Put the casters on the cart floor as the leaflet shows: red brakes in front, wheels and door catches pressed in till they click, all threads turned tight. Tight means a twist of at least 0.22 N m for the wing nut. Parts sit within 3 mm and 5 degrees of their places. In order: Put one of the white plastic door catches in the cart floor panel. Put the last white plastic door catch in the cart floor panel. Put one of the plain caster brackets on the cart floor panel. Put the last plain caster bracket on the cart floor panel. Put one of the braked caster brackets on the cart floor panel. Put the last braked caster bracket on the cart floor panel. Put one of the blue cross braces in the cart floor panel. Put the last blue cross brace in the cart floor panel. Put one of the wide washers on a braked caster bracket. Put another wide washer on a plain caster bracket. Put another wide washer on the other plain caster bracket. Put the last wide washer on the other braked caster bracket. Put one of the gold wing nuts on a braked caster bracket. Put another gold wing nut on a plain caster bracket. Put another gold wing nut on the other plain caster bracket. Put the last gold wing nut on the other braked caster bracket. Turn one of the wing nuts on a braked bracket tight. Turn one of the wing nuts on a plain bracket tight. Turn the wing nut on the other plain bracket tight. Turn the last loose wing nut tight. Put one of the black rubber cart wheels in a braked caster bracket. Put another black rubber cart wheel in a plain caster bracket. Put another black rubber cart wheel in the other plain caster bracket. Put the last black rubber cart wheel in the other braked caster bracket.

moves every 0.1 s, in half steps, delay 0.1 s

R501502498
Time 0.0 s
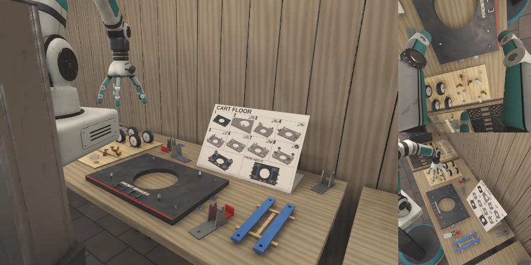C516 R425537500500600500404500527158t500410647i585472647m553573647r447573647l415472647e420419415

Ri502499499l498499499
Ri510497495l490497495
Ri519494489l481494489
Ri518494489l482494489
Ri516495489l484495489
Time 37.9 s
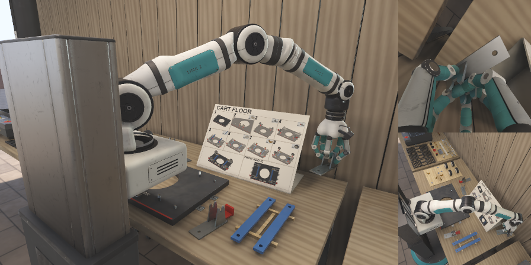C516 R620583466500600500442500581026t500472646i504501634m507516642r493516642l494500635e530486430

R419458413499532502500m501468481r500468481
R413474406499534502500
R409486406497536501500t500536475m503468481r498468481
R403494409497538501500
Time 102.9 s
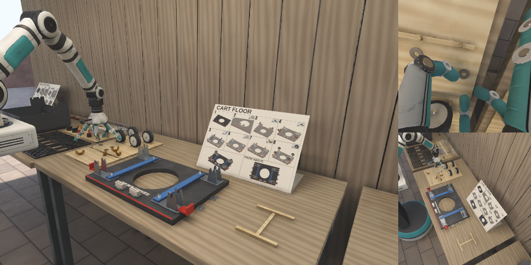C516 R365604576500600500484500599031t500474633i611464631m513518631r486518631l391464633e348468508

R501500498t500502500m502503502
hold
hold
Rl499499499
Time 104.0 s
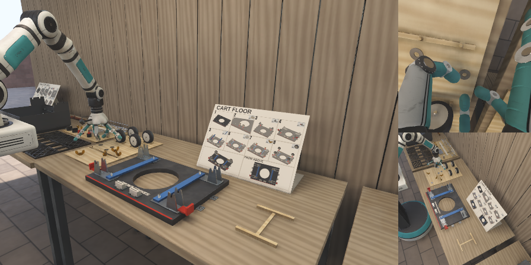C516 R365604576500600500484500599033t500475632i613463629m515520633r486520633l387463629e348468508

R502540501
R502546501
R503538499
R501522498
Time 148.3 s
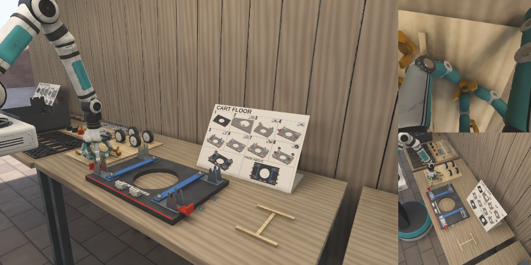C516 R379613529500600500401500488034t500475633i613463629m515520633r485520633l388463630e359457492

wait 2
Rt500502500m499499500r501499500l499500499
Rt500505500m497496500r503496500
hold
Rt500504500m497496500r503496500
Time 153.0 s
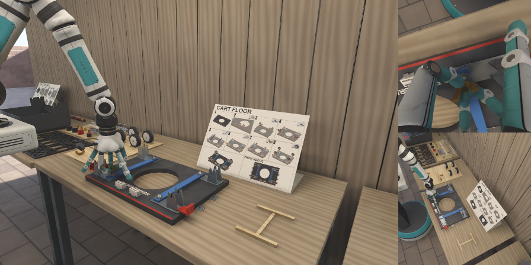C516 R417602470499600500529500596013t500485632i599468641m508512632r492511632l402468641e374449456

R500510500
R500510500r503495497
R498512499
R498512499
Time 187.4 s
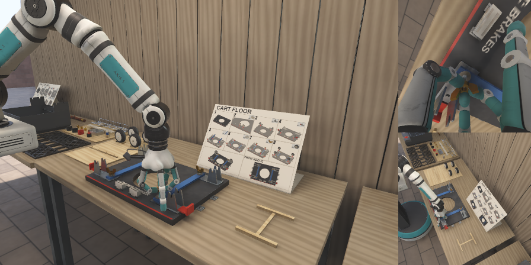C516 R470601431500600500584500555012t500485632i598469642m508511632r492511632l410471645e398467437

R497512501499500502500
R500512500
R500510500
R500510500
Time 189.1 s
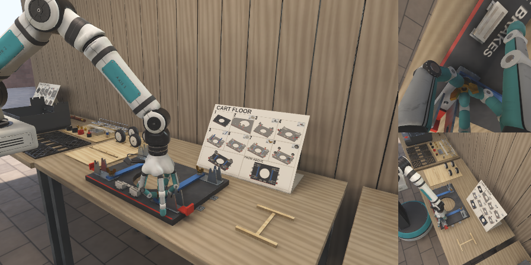C516 R469605431499600500584501555012t500485632i598469642m508511632r492511632l412471645e400470437

R500494500t500499500m500501500r500501500
R500478500i501499499r500501499
R500460500t500499499m501501499r499501499
R497440501502500501500t500497500i504499497m502503500r497503500l494498497
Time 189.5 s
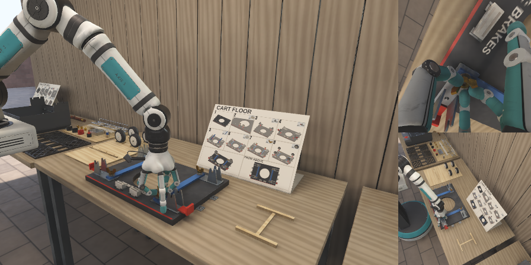C516 R470602431499600500584501555014t500483632i598469642m509512632r492511632l412471645e399468437

R497428501t500494500i509497493m504506500r495506501l488496493
R498438499t500492501i511497492m505507501r495508501l483494490
R498458499t500495501i511496491r496506501l486495491
R498478499m503504501l490497493
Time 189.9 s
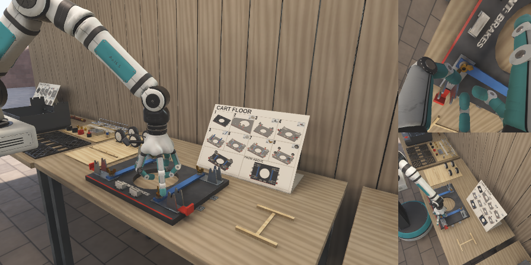C516 R470588431499600501584500555028t500477632i607466635m513517632r487518632l398467638e392461437

Rt500499500i504498496l492498493
Ri503499497l494498495
hold
hold
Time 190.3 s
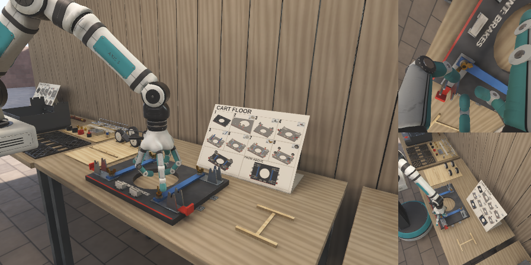C516 R470586431499600501584501555034t500475633i610464632m515520633r486520633l388463630e391460437

Rt500508504i493503506m498498502r502498503l506503506
Rt500522506i464514521m499499514r500502514l537515523
Rt500538503i439523525m500500520r499505521l565527527
Rt500541495i432526517m501502518r499506518l573530520
Rt500528492m499499508r503499508l553521507
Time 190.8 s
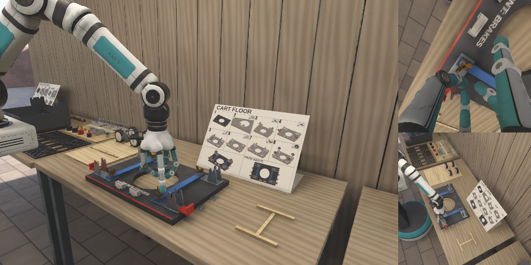C516 R470586431499600501584501555023t500503640i568480655m516522650r484525651l429481654e391460437

Rt500513493i471511499
Rt500505496i493503499r503496500l515505498
Rt500499501i490503496m498497497r502496497l511503496
Rt500492506i495500487m497496486r502495486l511500485
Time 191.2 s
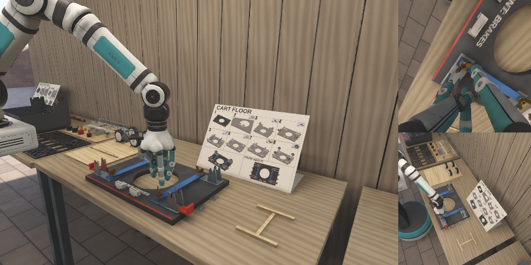C516 R470586431499600501584501555033t500523632i527496656m514520654r487523655l470497656e391460437

Rt500482512i496498467m499498468r500496468l507497467
Rt500485509i501496456m504504460r495503460l497494458
Rt500481511i507495466m504507468r496506467l492494468
Rt500486508i508496483
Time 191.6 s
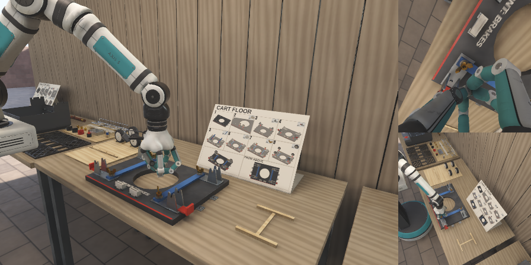C516 R470586431499600501584501555019t500510641i518495619m513516620r487517620l481495619e391460437

Rm502504497r498504497l496498495
Ri504498498m501502498r499502498l498499498
R500502500500494500500i502499499
R505502498500460500500
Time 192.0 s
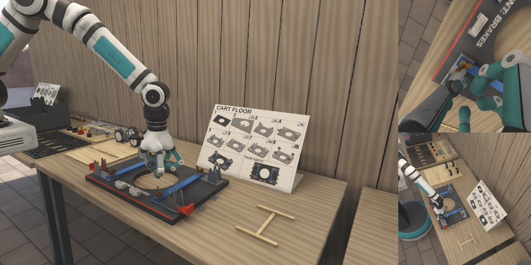C516 R470586431499600501583501555020t500500646i525492608m516522610r484522610l475492609e391460437

R508502497501426498500
R510502497501410498500
R510502497501408498500
R508504497500408500500
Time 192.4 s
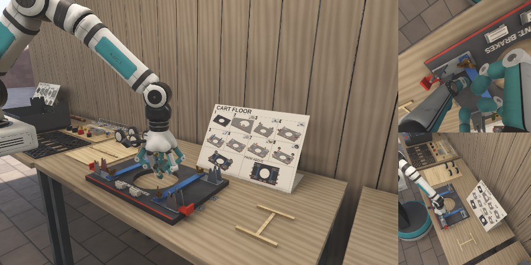C516 R472586431499600501542500591020t500500646i526492608m516522609r484522608l474492609e392461437

R506506496498406499500
R508508497499406497500
R507510499501412498500
R503520497500430500500
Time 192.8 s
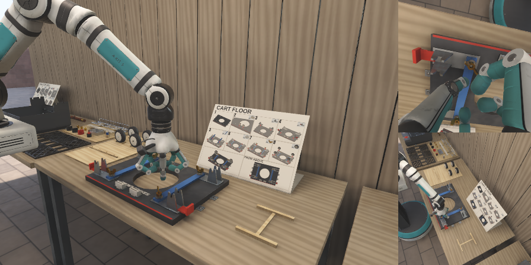C516 R473587430500600500474500596020t500500646i526492608m516522609r484522608l474492609e393462437

R501526498500450500500
R500518500500474500500
hold
hold
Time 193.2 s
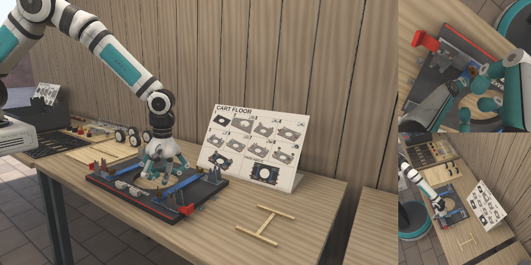C516 R474591430500600500445500584020t500500646i526492608m516522609r484522608l474492609e395464436

R498514499
R498528499
R500534500
R501532498
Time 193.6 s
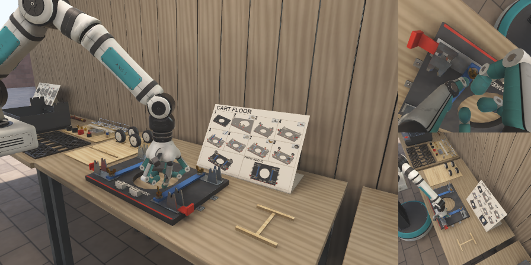C516 R474595430500600500445500584020t500500646i526492608m516522609r484522608l474492609e397466436

R498526495
R493516491
R478508485
R464504481
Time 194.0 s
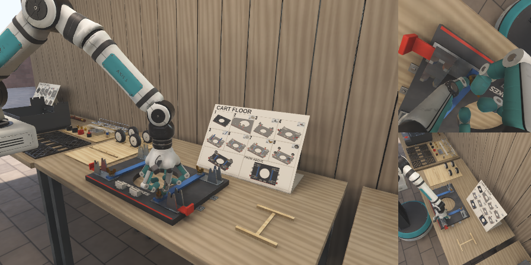C516 R473600428500600500445500584020t500500646i526492608m516522609r484522608l474492609e399468436

R459502494
R461502512
R471502529500498500500
R487502538t500503499
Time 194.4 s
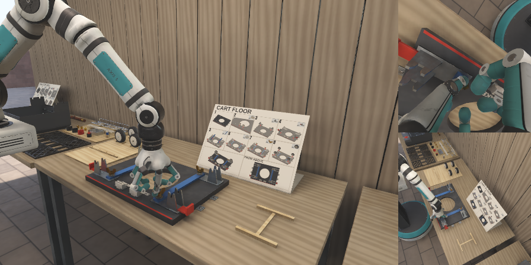C516 R465600428500600500445500584022t500497648i526492608m516522609r484522608l474492609e395465435

R508502538
R526502532t500505498
R538502518
R544500498t500503498
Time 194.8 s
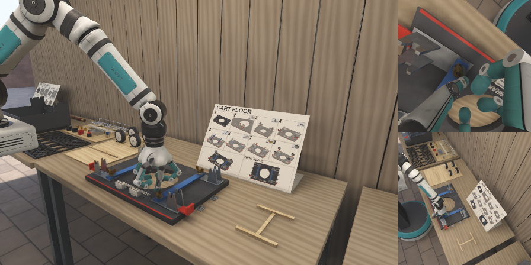C516 R468600435500600500445500583020t500500647i526492608m516522609r484522608l474492609e396465439

R539500479t500501499
R523502464t500499500
R501502460t500497502
R483504463t500495503
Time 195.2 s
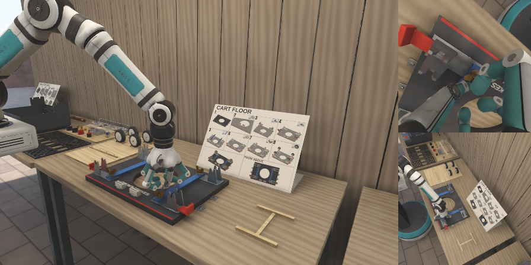C516 R474600431500600500445500583025t500507642i526492608m516522609r484522608l474492609e399469437

R468504474t500494504
R459502490t500494504
R459502511t500495503
R465502527t500497501
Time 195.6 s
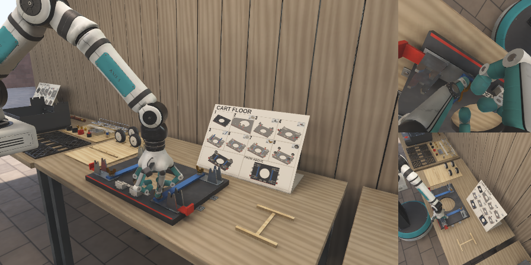C516 R468600426500600500445500583021t500499648i526492608m516522609r484522608l474492609e397466434

R483502536
R503502540t500502499
R521502534t500504498
R538502524t500504498
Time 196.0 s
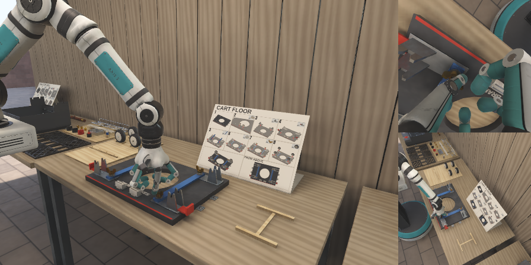C516 R465600433500600500445500584023t500496649i526492608m516522609r484522608l474492609e395464438

R544502503t500504498
R543500485t500503498
R529502471
R510504459
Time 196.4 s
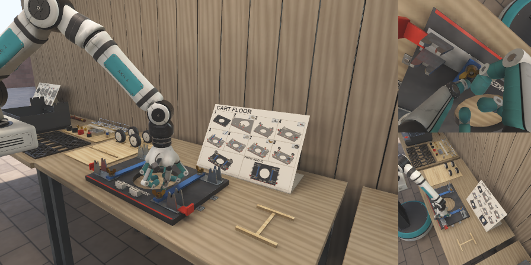C516 R473600434500600500445500583023t500504644i526492608m516522609r484522608l474492609e398468438

R489504459
R472502469t500496503
R462502487t500496502
R457502504t500497502
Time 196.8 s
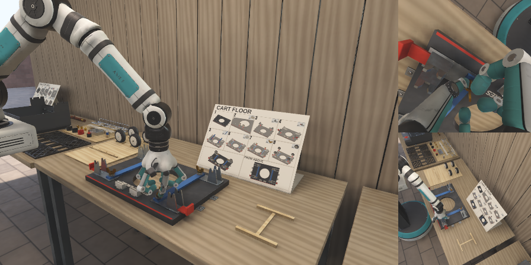C516 R470600426500600500445500583020t500500646i526492608m516522609r484522608l474492609e398468435

R465502522
R479502537
R499502540t500503499
R517502537t500504498
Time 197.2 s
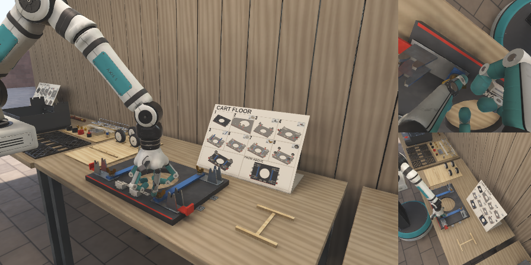C516 R465600431500600500445500583023t500495649i526492608m516522609r484522608l474492609e395464436

R532502526
R543502511t500504498
R541500489
R533502472
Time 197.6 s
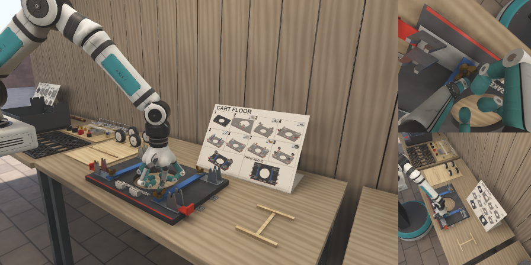C516 R471600435500600500445500584022t500503645i526492608m516522609r484522608l474492609e398467439

R514502460t500498501
R496502457
R477502467t500497501
R463502480t500496502
